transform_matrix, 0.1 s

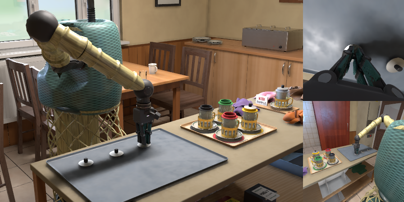R 600 -192 37, 0 0 -100, -18 -98 0, 10. Base. Camera 1636 -1311 669, -63 72 -29, 75 66 -1
matrix: 0.985 -0.175 -0.004 0.600 -0.175 -0.985 -0.004 -0.192 -0.003 0.004 -1.000 0.037; gripper: 0.010
base: 0.000 0.000 0.000

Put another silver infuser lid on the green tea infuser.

matrix: 0.985 -0.175 -0.003 0.602 -0.175 -0.985 -0.003 -0.191 -0.002 0.004 -1.000 0.050; gripper: 0.000
